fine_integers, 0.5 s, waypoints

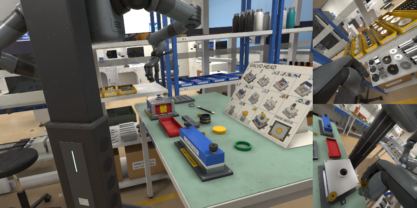R 440 -136 199, 0 1 -100, -92 38 1, 17, tips 17 28 124, 25 61 124, 6 61 125, -14 43 56. L 301 375 88, 0 -1 -100, -71 -70 1, 12, tips 16 -32 123, 25 -61 124, 6 -61 125, -13 -40 67. Base. Camera -687 -522 377, 91 31 -28, 30 -95 -8
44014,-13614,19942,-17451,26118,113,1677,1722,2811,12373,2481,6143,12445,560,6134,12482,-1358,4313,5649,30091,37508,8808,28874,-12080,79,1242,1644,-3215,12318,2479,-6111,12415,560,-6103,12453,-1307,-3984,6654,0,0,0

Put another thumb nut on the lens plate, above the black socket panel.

40256,-10574,15650,-24038,20255,146,178,1822,4511,11873,2384,5272,12159,560,5186,12094,-1350,4322,5652,30078,37513,8791,28871,-12086,84,1238,1642,-3226,12318,2461,-6118,12413,560,-6109,12450,-1320,-3983,6664,2,0,0
